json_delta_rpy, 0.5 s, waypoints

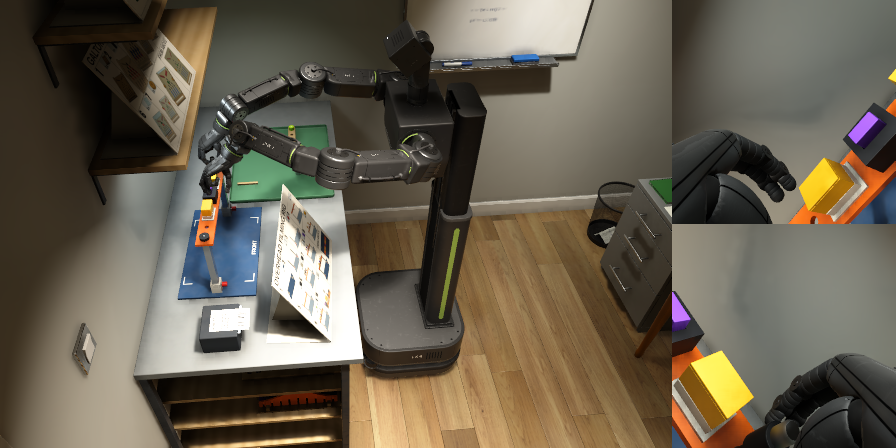R 716 1 292, 1 -3 -100, 97 23 1, 15, tips 13 24 105, 20 52 105, 6 52 105, -9 36 47, -18 35 42. L 677 202 335, 2 26 -96, -100 0 -2, 39, tips 12 -13 104, 20 -65 106, 6 -65 106, -9 -34 55, -18 -33 50. Base. Camera 419 1477 1386, -5 -72 -69, -100 9 -2

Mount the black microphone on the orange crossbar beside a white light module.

{"right": {"position": {"x": 0.0, "y": 0.2, "z": -5.8}, "rotation": {"roll": 0.5, "pitch": -0.2, "yaw": 0.0}, "grip": 0.01, "thumb": {"thumb_x": 1.2, "thumb_y": 13.6, "thumb_z": -4.0}, "index": {"index_x": -2.2, "index_y": -10.9, "index_z": -4.0}, "middle": {"middle_x": -0.1, "middle_y": -3.6, "middle_z": -1.6}, "ring": {"ring_x": 0.3, "ring_y": -0.2, "ring_z": 0.2}, "little": {"little_x": 0.5, "little_y": -0.4, "little_z": 0.3}}, "left": {"position": {"x": -0.1, "y": 0.3, "z": -0.1}, "rotation": {"roll": -0.3, "pitch": -0.2, "yaw": 0.1}, "grip": 0.50, "thumb": {"thumb_x": 0.1, "thumb_y": 0.1, "thumb_z": 0.0}, "index": {"index_x": 0.9, "index_y": -0.1, "index_z": 0.0}, "middle": {"middle_x": 0.0, "middle_y": -0.1, "middle_z": 0.0}, "little": {"little_x": 0.2, "little_y": 0.0, "little_z": -0.5}}, "base": {"forward": -0.1, "left": 0.1, "turn_left": 0.0}}
